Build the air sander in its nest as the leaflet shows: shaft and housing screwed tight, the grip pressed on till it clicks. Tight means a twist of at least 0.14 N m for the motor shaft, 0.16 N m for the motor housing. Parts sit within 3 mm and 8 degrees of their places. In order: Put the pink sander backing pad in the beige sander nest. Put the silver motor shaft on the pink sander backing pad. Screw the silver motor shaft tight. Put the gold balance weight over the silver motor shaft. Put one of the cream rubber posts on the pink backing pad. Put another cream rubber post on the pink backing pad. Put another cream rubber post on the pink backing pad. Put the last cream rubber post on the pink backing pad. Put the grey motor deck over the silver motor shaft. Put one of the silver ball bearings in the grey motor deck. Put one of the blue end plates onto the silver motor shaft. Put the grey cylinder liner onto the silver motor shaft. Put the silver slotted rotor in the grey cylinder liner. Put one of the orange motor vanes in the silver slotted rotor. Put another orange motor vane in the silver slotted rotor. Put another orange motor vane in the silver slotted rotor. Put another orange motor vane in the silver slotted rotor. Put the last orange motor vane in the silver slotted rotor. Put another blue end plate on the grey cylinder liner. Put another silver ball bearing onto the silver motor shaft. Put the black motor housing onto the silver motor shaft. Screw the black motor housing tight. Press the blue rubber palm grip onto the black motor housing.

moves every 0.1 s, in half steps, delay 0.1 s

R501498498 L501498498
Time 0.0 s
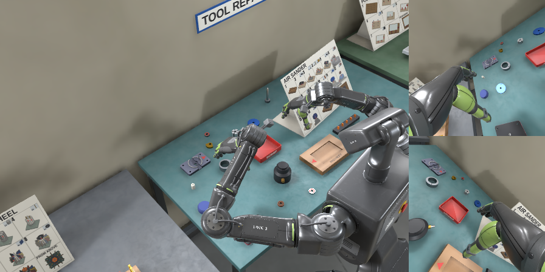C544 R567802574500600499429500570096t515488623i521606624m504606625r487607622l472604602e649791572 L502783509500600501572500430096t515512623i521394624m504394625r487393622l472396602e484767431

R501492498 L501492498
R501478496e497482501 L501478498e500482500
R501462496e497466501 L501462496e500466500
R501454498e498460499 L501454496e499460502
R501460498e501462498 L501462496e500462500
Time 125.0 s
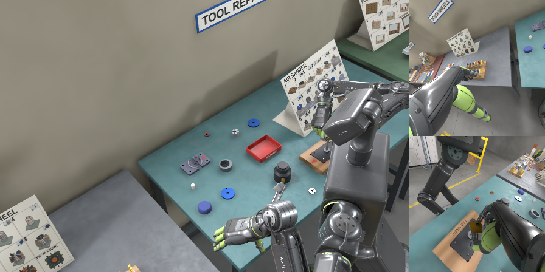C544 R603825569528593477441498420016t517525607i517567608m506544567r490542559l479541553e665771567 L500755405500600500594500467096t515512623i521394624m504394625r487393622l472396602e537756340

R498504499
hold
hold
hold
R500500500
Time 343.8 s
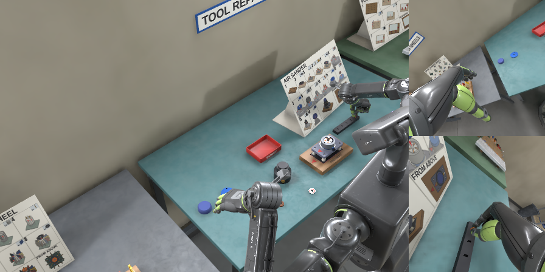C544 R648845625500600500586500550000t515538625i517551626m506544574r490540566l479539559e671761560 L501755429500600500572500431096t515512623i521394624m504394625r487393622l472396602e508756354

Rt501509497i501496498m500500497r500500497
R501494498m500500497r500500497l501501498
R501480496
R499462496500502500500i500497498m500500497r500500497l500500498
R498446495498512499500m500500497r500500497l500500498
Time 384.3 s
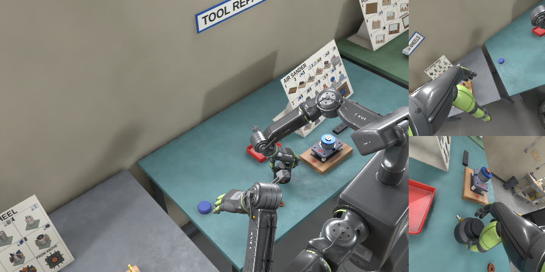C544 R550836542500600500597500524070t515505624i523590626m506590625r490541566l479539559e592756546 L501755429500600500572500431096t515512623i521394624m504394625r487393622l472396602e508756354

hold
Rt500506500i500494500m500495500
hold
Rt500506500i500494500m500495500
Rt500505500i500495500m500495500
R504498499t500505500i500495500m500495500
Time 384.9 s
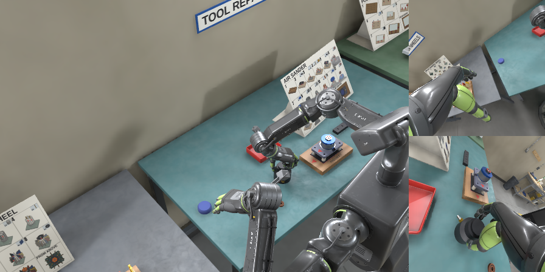C544 R550836542500600500597500524059t515510624i523584625m506585625r490541566l479539560e592756546 L501755429500600500572500431096t515512623i521394624m504394625r487393622l472396602e508756354

Rt500504500i500495500m500495500
Rt500504500i500495500m500495500
Rt500499500i500495500m500495500
Ri500499500m500495500
Rt500505500i500499500m500499500l500500499
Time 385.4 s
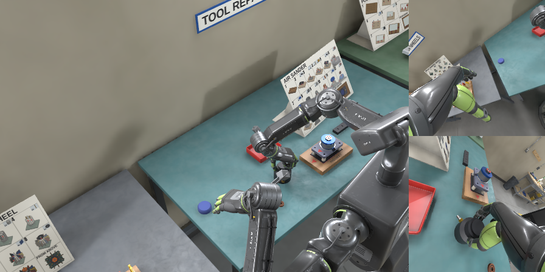C544 R551836542500600500597500524049t515512624i523577625m506577625r490541566l479539560e592756546 L501755429500600500572500431096t515512623i521394624m504394625r487393622l472396602e508756354

Rt501518498i500494499m500495499r500500497l500500498
Rt502529494i499488498m500491497l501500497
Rt502529493i499486497m500487496r500500497
Rt502529493i498484497m500485496r500500497l501501497
hold
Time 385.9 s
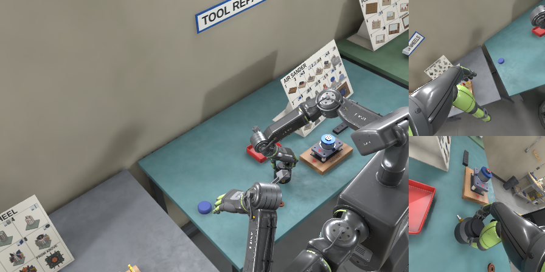C544 R551836542500600500597500524045t516517624i524576625m506577625r490540563l479539557e592756546 L501755429500600500572500431096t515512623i521394624m504394625r487393622l472396602e508756354

Rr500500497l500500498
Rr500500497l500500498
hold
Ri499485497r500501497l500501498
hold
hold
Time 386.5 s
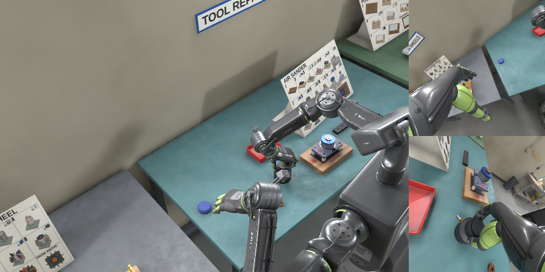C544 R551836542500600500597500524045t516516624i524576625m506577625r491541558l479540553e592756546 L501755429500600500572500431096t515512623i521394624m504394625r487393622l472396602e508756354

R502482501500496500500r499501499l500501499
R504464501500488500500
R513444505500472500500
R523434508500454500500r500501499l500501499
R533432516500440500500
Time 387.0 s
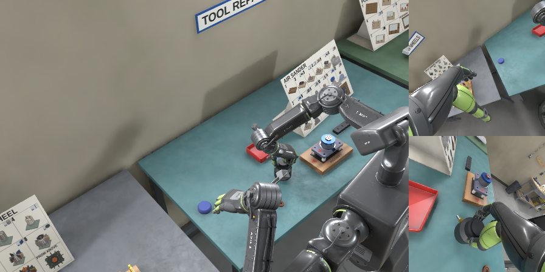C544 R552828543500600500592500538045t516516624i524576625m506577625r490542557l478541552e596748548 L500755429500600500572500431096t515512623i521394624m504394625r487393622l472396602e508756354

R544436520500434500500
R551442524501430498500e570438523
R552450527501428498500e579444522
R552458527501428498500
R553462525500430500500
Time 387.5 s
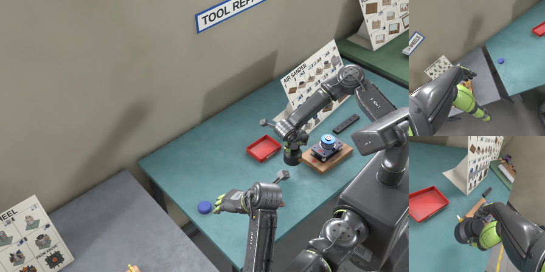C544 R564813549500600500550500586045t516516624i524576625m506577625r490543556l478542551e617733555 L501755429500600500572500431096t515512623i521394624m504394625r487393622l472396602e507756354

R555468526500430500500
R556470528501428498500
R560472530501428498500
R560474528500428500500e659536506
R562478528500428500500e669572496
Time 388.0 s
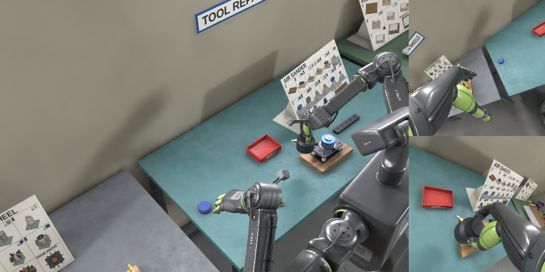C544 R578805557501600500485500599045t516516624i524576625m506577625r490543556l478542551e654734559 L501755429500600500572500431096t515512623i521394624m504394625r487393622l472396602e508756354

R565480532500430500500e667590477
R568486535501432498500
R568488535501434498500
R563494531500442500500
R556502528502452501500
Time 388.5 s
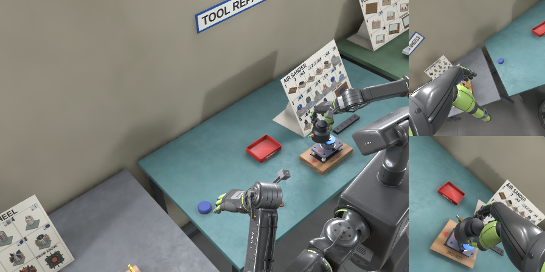C544 R593801565501600500433501574045t516516624i524576625m506577625r490543556l478542551e687753551 L501755429500600500572500431096t515512623i521394624m504394625r487393622l472396602e507756354

R539512520502466501500
R522518510500480500500
R508514503
R502504501501498498500
hold
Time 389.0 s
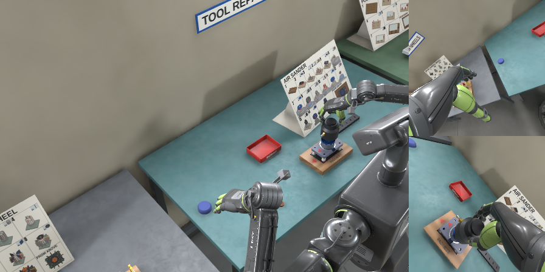C544 R602804569500600500415500553045t516516624i524576625m506577625r490543556l478542551e698763543 L501755429500600500572500431096t515512623i521394624m504394625r487393622l472396602e507756354

R501498498
hold
R501502498
R499506497
R498508495
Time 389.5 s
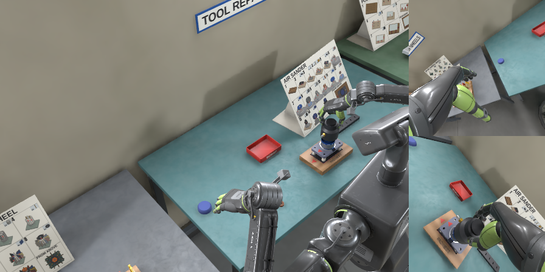C544 R602805569500600500415500553045t516516624i524576625m506577625r490543556l478542551e698763543 L501755429500600500572500431096t515512623i521394624m504394625r487393622l472396602e507756354

R498508495500498500500
R499508497
R501508498497500501500
R501510498
R501510498500500500500
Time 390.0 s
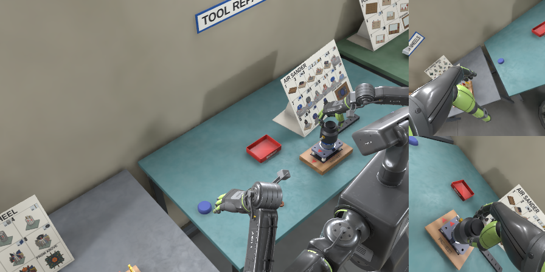C544 R602808568500600499415500553045t516516624i524576625m506577625r490543556l478542551e698763543 L501755429500600500572500431096t515512623i521394624m504394625r487393622l472396602e507756354

R501508498
R501508498
R500510500
R500510500
R501508498
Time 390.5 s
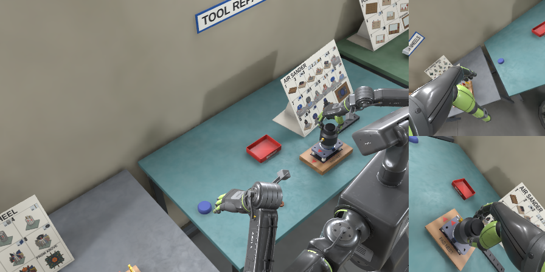C544 R602811568500600500415500553045t516516624i524576625m506577625r490543556l478542551e698763543 L501755429500600500572500431096t515512623i521394624m504394625r487393622l472396602e507756354

R501508498
R501508498
R500508500
R500510500
R503510499
